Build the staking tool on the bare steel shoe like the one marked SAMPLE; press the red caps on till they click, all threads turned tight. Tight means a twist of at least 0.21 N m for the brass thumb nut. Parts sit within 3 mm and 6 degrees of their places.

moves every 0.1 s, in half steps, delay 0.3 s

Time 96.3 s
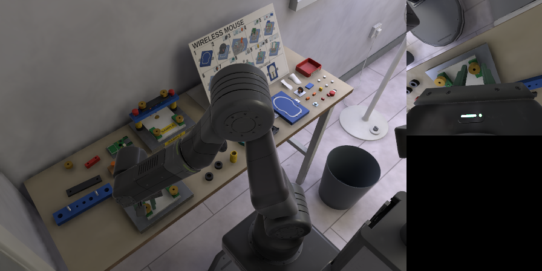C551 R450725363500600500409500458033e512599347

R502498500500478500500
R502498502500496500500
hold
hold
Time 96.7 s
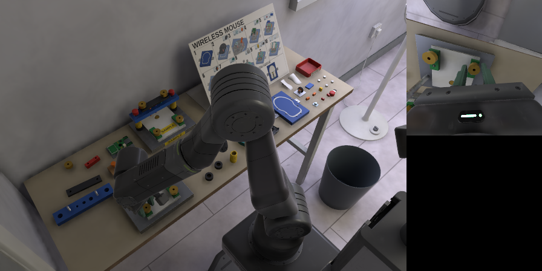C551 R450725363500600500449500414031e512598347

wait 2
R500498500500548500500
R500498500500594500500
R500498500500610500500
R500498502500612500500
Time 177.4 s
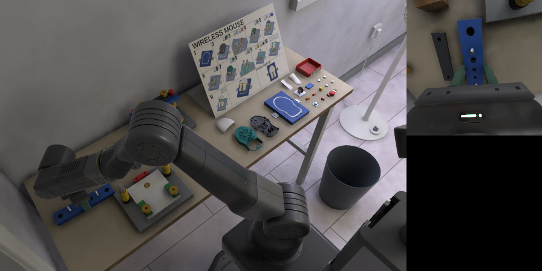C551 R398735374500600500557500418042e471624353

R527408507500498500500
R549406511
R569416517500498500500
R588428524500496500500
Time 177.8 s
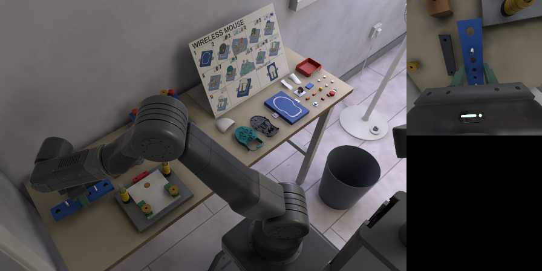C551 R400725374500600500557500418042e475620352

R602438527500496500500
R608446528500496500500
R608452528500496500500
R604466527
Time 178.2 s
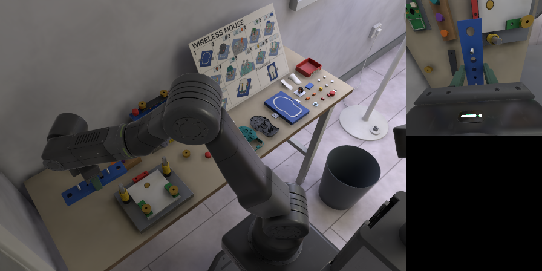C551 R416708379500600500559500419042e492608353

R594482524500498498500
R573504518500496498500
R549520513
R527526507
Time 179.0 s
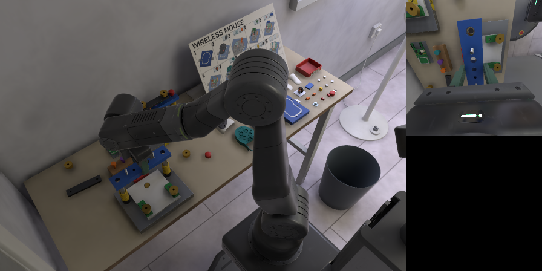C551 R447704387500600500562500422042e519596354

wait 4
R502502500
R502506500
R502510500
R502510500
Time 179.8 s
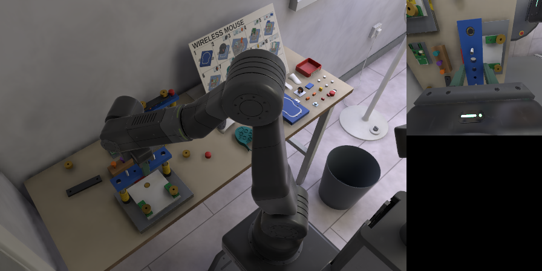C551 R447705387500600500562500422042e518597354

R502514500
R502520500
R502526500
R502528500
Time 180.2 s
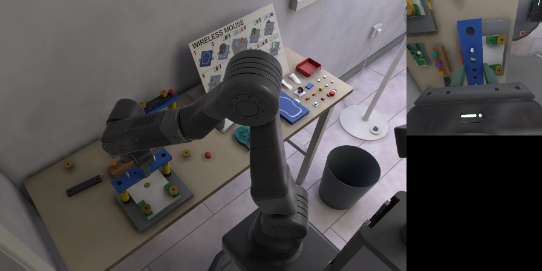C551 R447708387500600500562500422042e517597355

R502520500
R502512500
hold
hold
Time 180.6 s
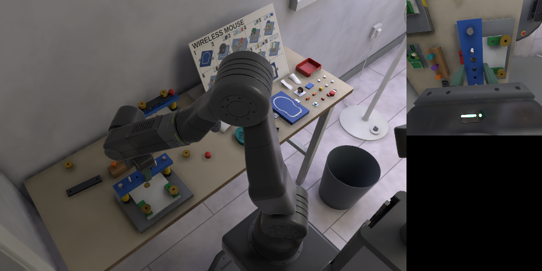C551 R447714387500600500562500422042e513598355

hold
R502500498500500500510
R502500498500500500508
hold
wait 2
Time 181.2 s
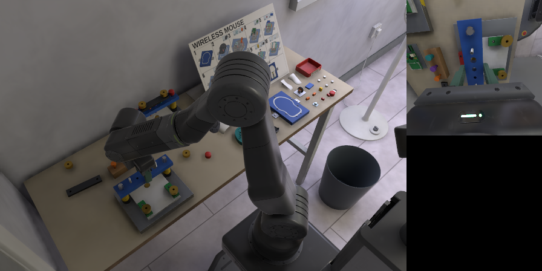C551 R447716387500600500562500422042e512599356

hold
R502488500
R502472500
R498460504
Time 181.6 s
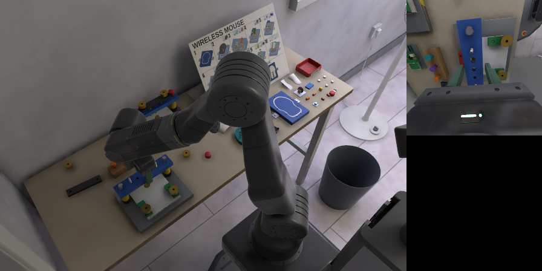C551 R447716387500600500562500422050e512599356

R489460507
R470470519500500500483
R440486536
R416502551
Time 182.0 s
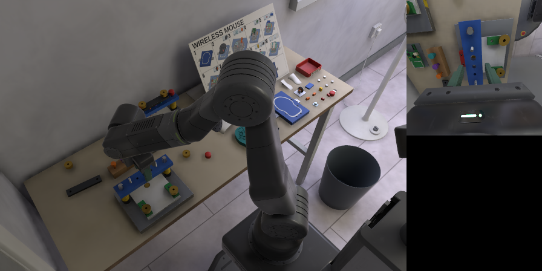C551 R447711387500600500562500422050e515598355

R403516560
R410526555
R429532543
R457532528
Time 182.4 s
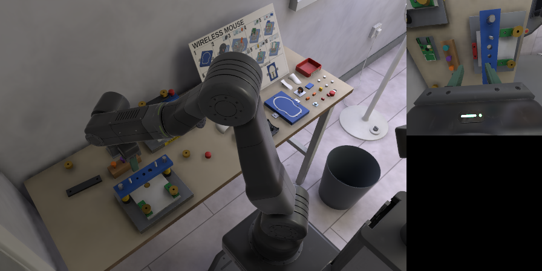C551 R435707394501600500562500422050e506601359

R481530512
R496520504
R502508500
hold
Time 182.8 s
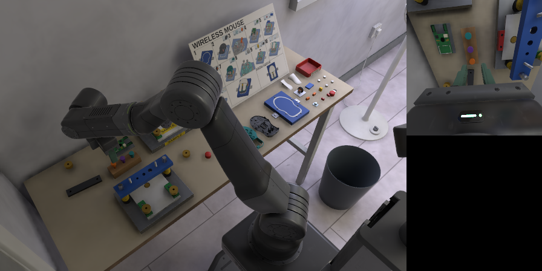C551 R419714404501600500562499422033e490611365

hold
hold
hold
R502508498
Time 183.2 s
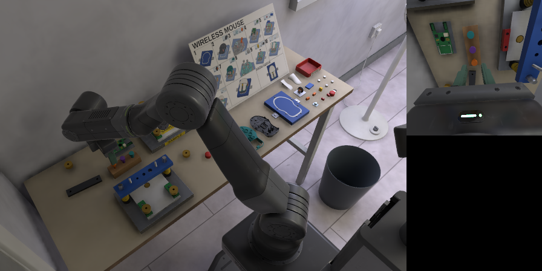C551 R418717404500600500562500422033e488612366

R504516498
R504526498
R504532500
R504528500
R504516500
hold
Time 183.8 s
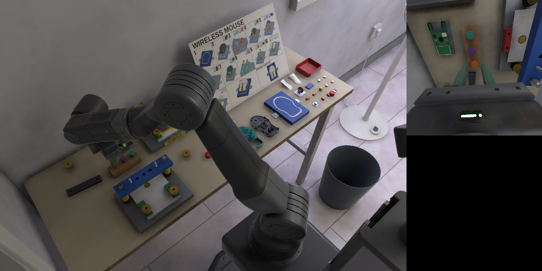C551 R418721404500600500562500422033e487613366

hold
R502498498500500502467
hold
hold
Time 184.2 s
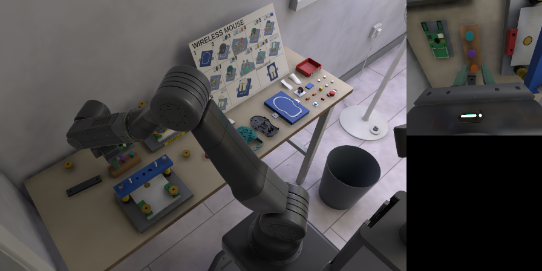C551 R418725404500600500562500422033e485614367

hold
hold
hold
hold
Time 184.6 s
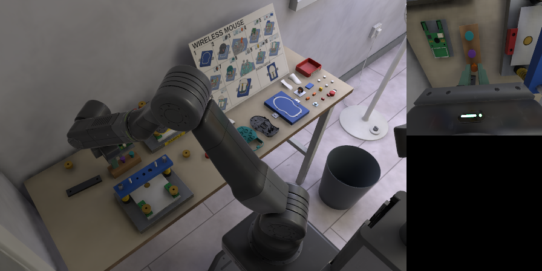C551 R418725404500600500562500422015e485614367

hold
R502478500
R504454498
R509432495
R520424486
R542422466
R564428445
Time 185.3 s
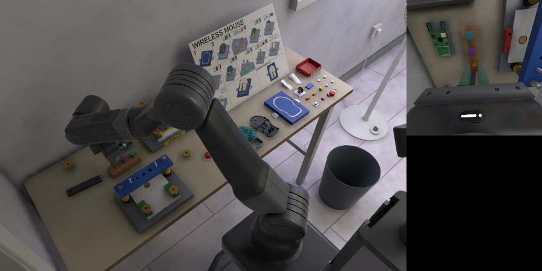C551 R418721404500600500562500422015e487612366

R578438432
R582452430
R569474441498500498500
R551496457
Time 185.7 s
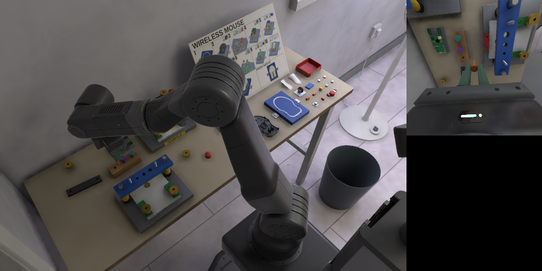C551 R426705397499600500562501422015e501604360

R531512477
R513520489
R504514496
hold
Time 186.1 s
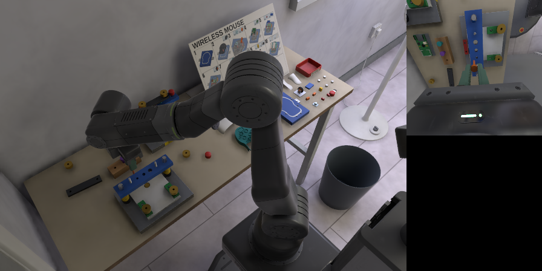C551 R442699384500600500562500422015e517597353

hold
hold
hold
hold
R502504500
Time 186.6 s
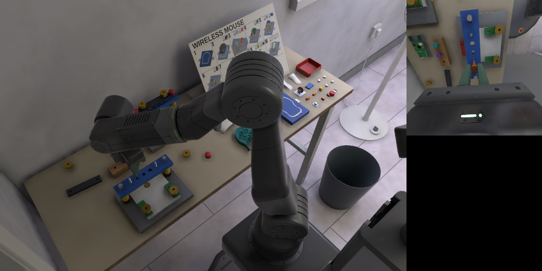C551 R442701383500600500562500422015e517597353

R504508500
R504508500
R502508500
R502510500
R502512500
R502522500
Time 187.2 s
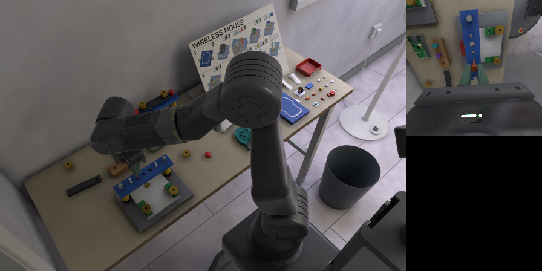C551 R443702383500600500562500422015e517597353

R502532500
R502536500
R502530500
R502520500
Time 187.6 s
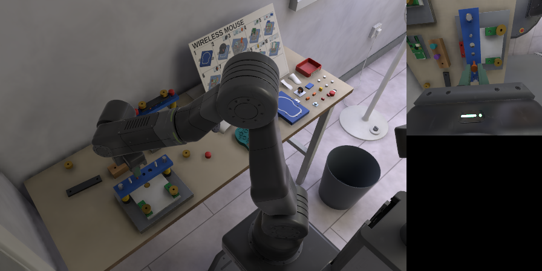C551 R443706383500600500562500422015e515598354

R502512500
hold
R502500500
hold
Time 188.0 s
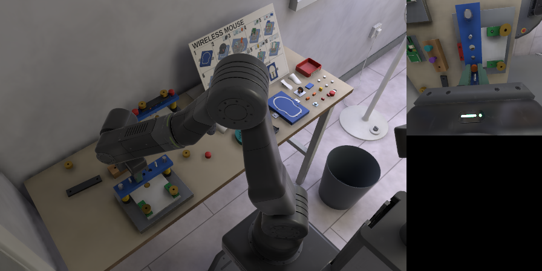C551 R443713383500600500562500422015e511599354

hold
R502498500500500500510
hold
hold
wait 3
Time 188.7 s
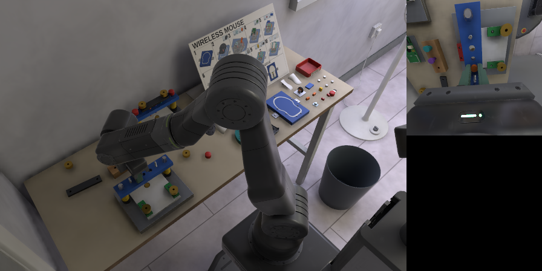C551 R443714383500600500562500422023e511599354

R500490500
R500472500
R499460506
R494458515
R480472532500500500508
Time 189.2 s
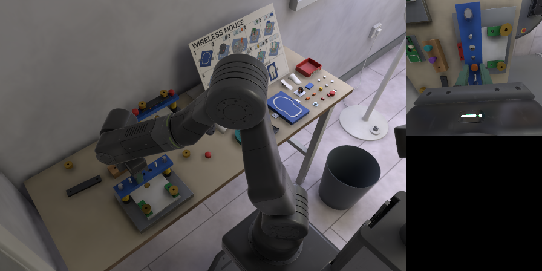C551 R442712383500600500562500422025e511599354

R466492551
R452512571
R442526586
R444536587
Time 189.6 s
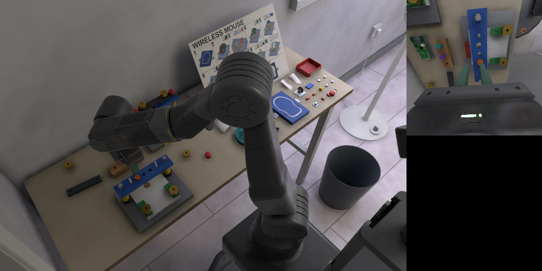C551 R439705388500600500562500422025e513598355

R456542570
R473540543
R490534519
R500522504
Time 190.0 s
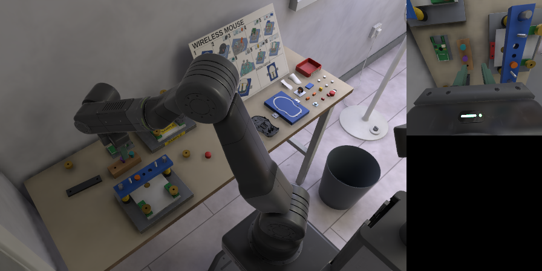C551 R427711406501600499562499422033e498606364

R502508500
hold
hold
hold
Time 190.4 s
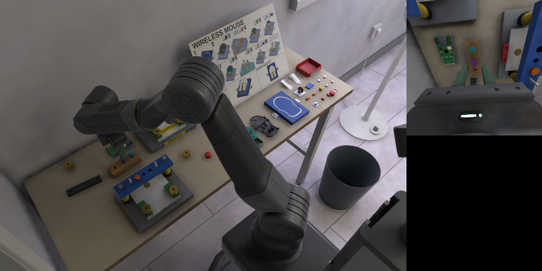C551 R425718410500600500562499422033e491610368

hold
hold
hold
R502498498
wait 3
R504506498
R504516498
R502526498
R502532498
R504526498
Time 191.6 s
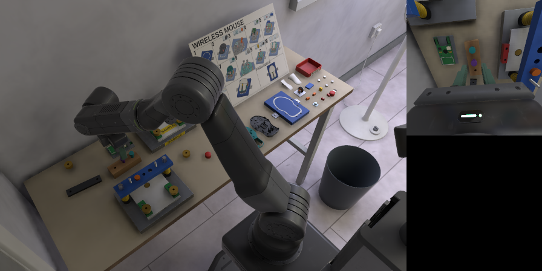C551 R425719410500600500562500422033e491610368

R504516500
R502506500
hold
R502498498500500500467
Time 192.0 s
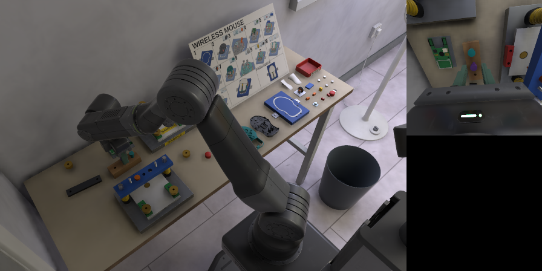C551 R425725410500600500562500422033e489612369

hold
R502498500
hold
hold
hold
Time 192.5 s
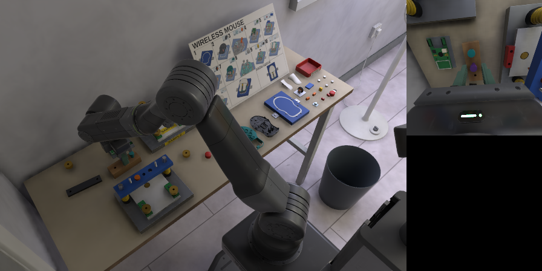C551 R425726410501600500562499422033e488613369

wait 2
R502478498
R504454498
R509432493
R518422484
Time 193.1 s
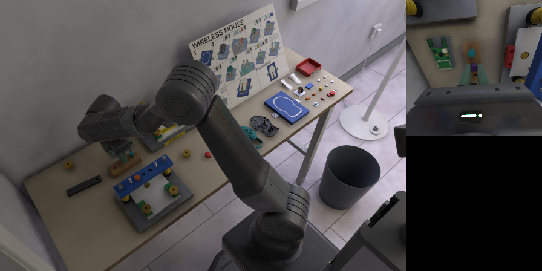C551 R425726410501600500562499422015e488613369

R538422462
R559428442
R574440428
R577454424500500500500
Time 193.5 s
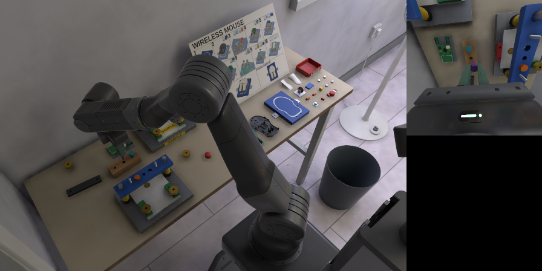C551 R427711407500600500562500422015e495608366

R565474437
R547494455
R527512475
R511520489
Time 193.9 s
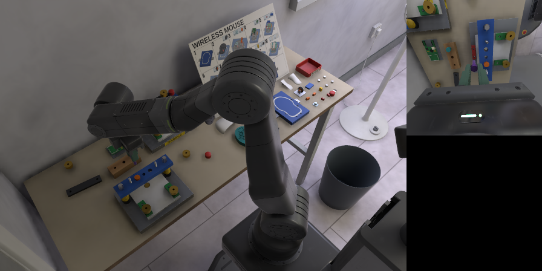C551 R442699392500600501562501422015e514598357

R504514496
hold
hold
hold
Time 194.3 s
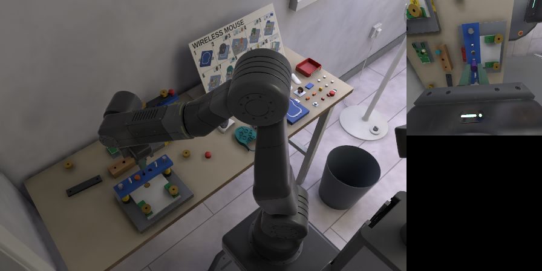C551 R447701387500600500562500422015e520596354

hold
R500500500
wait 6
R502502500
R502506500
R502508500
R502510500
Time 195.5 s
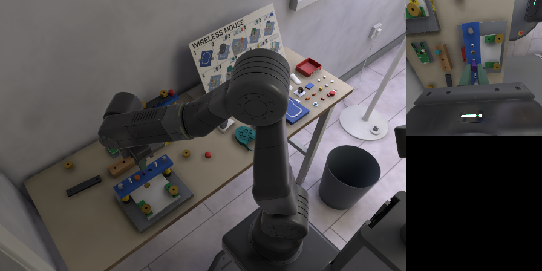C551 R447702387500600500562500422015e520596354

R502510500
R502512500
R502520498
R502530498
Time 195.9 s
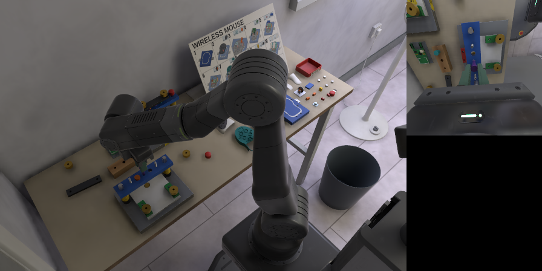C551 R447704387500600500562500422015e519597354

R500532500
R502528500
R502518500
R502510500
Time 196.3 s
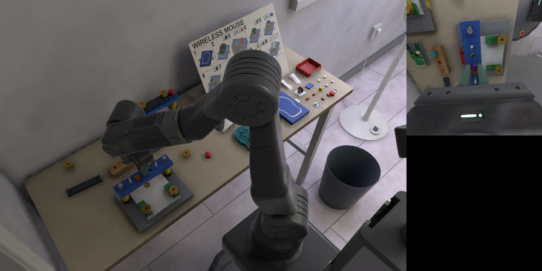C551 R447710386500600500562500422015e516597354

hold
hold
hold
R502498500500500500510
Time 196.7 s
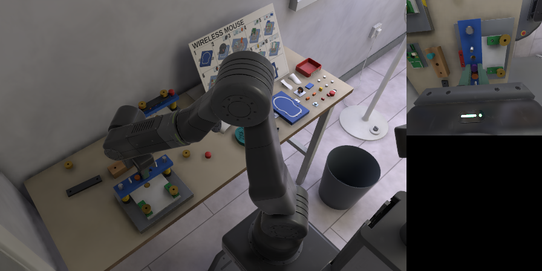C551 R447714387500600500562500422015e513598355

hold
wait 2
R500492500
R500480500
R497472508500500502508
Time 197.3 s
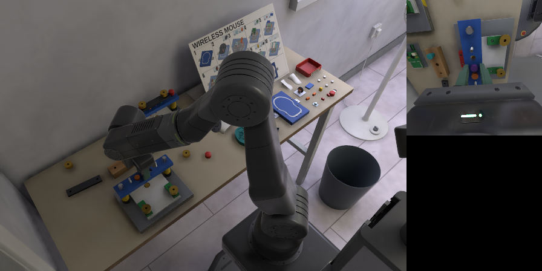C551 R447713387500600500562500422025e513598355

R491472523
R479484546
R462500570
R452514587
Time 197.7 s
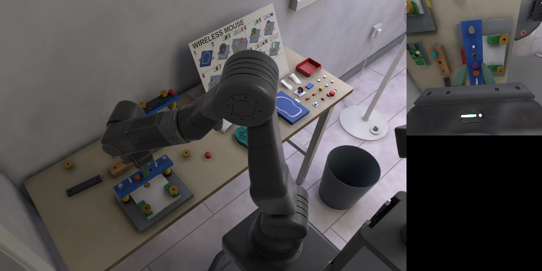C551 R447710387500600500562500422033e515598355

R450522593
R457526582
R469532561
R482534536
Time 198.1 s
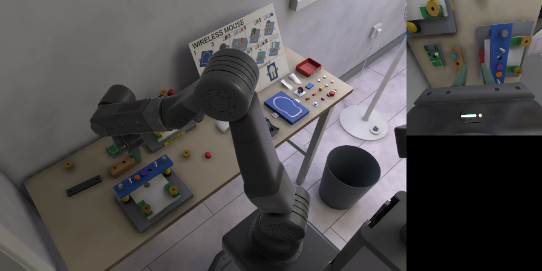C551 R438710404500600500562500422033e507601361

R492528515
R500518504
hold
hold
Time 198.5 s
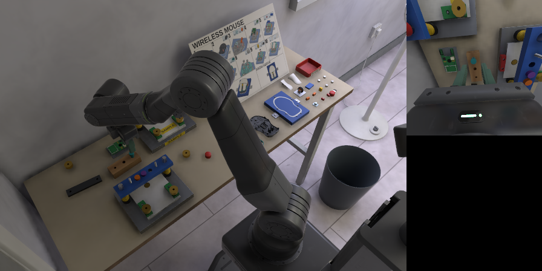C551 R431717416500600500562500422033e496608370

hold
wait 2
R502508498
R502516498
R504526498
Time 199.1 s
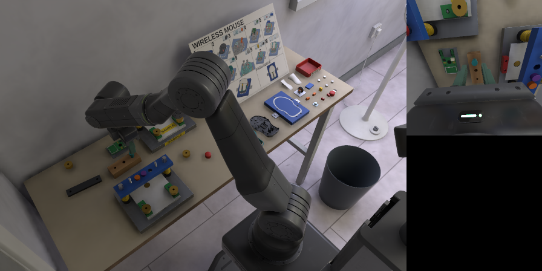C551 R431719416500600500562500422033e494609371

R504532498
R502526500
R502516500
hold
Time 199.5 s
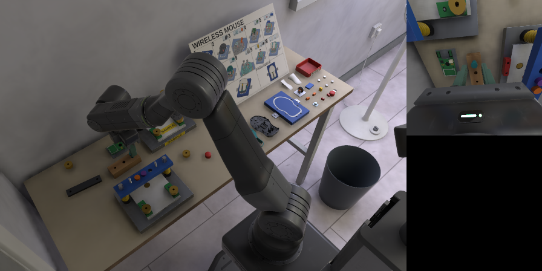C551 R431723416500600500562500422033e493610371

hold
R502498498500500500467
hold
hold
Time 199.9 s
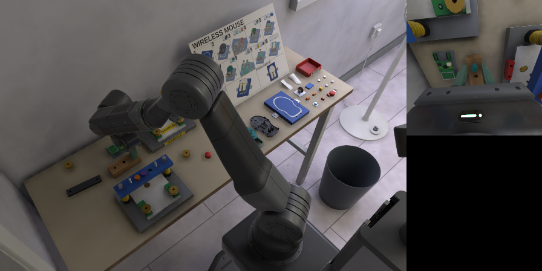C551 R431727416500600500562500422033e491612372

R502498500
hold
hold
R502482500
